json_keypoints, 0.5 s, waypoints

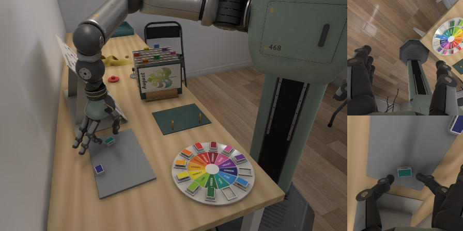R 523 -444 44, 0 0 -100, 99 -13 0, 44, tips 0 -32 145, 23 103 129, 0 30 146, -23 99 132. L 443 199 319, 0 0 -100, 0 -100 0, 126, tips 0 76 145, 23 -74 147, 0 -74 147, -23 -74 147. Base. Camera 886 87 515, -68 -48 -56, -56 83 -3
{"right": {"points": [523.2, -444.0, 163.5, 491.4, -439.8, 43.6, 554.9, -448.1, 43.5], "thumb": [0.0, -31.7, 145.1], "index": [23.0, 102.6, 129.1], "middle": [0.0, 30.1, 146.4], "ring": [-23.0, 98.9, 132.5]}, "left": {"points": [443.1, 198.5, 439.4, 442.9, 125.5, 319.3, 442.8, 271.6, 319.5], "thumb": [0.0, 75.7, 144.9], "index": [23.0, -74.0, 146.6], "middle": [0.0, -74.0, 146.6], "ring": [-23.0, -74.0, 146.6]}, "base": [0.0, 0.0, 0.000]}

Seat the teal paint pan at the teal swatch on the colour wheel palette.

{"right": {"points": [523.8, -442.6, 163.4, 492.1, -438.5, 43.3, 555.6, -446.7, 43.4], "thumb": [0.0, -31.2, 145.0], "index": [23.0, 102.2, 129.3], "middle": [0.0, 30.2, 146.3], "ring": [-23.0, 102.5, 128.9]}, "left": {"points": [443.0, 198.5, 439.3, 442.8, 125.5, 319.3, 442.7, 271.6, 319.3]}, "base": [0.0, 0.1, 0.000]}
